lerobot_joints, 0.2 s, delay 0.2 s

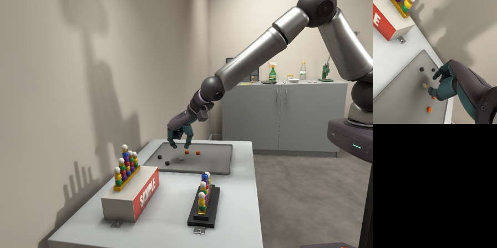R joints -12 44 -17 85 -30 19 33, 686 -55 67, -3 -29 -96, 99 -17 2, 13, tips 15 27 124, 15 67 126, 6 44 74, -10 40 66, -22 39 60. Torso joints 633. Base. Camera 691 768 365, -3 -96 -26, -100 5 -5
{"j1.pos": -12.5, "j2.pos": 44.4, "j3.pos": -17.3, "j4.pos": 84.7, "j5.pos": -29.9, "j6.pos": 19.1, "j7.pos": 33.4, "grip.pos": 13, "thumb_x.pos": 14.8, "thumb_y.pos": 27.2, "thumb_z.pos": 124.4, "index_x.pos": 15.3, "index_y.pos": 66.7, "index_z.pos": 125.7, "middle_x.pos": 6.2, "middle_y.pos": 43.6, "middle_z.pos": 74.1, "ring_x.pos": -9.9, "ring_y.pos": 40.0, "ring_z.pos": 65.7, "little_x.pos": -21.5, "little_y.pos": 38.7, "little_z.pos": 59.7, "t1.pos": 633.2, "forward.pos": 0.0, "left.pos": 0.0, "turn_left.pos": 0.0}

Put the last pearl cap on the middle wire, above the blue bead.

{"j1.pos": -29.3, "j2.pos": 52.4, "j3.pos": -33.3, "j4.pos": 83.8, "j5.pos": -40.2, "j6.pos": 22.2, "j7.pos": 40.4, "grip.pos": 13, "thumb_x.pos": 14.7, "thumb_y.pos": 27.7, "thumb_z.pos": 124.4, "index_x.pos": 15.1, "index_y.pos": 66.7, "index_z.pos": 125.6, "middle_x.pos": 6.1, "middle_y.pos": 43.7, "middle_z.pos": 74.3, "ring_x.pos": -9.9, "ring_y.pos": 39.9, "ring_z.pos": 65.6, "little_x.pos": -21.3, "little_y.pos": 38.7, "little_z.pos": 59.7, "t1.pos": 633.2, "forward.pos": 0.0, "left.pos": 0.1, "turn_left.pos": 0.0}
